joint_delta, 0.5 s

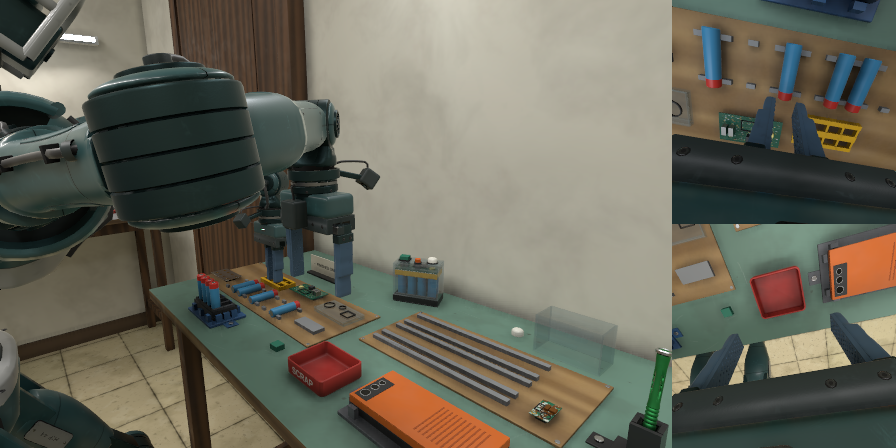R joints 114 79 -106 122 -82 93 -136, 357 -337 158, 0 0 -100, 0 -100 0, 99. L joints 115 -4 -139 80 -40 51 50, 467 -12 51, -7 -5 -100, 5 100 -5, 21. Torso joints 345. Base. Camera 47 -775 347, 61 77 -21, 78 -62 -3

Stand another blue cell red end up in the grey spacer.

L482489509476479533544500 B500500500
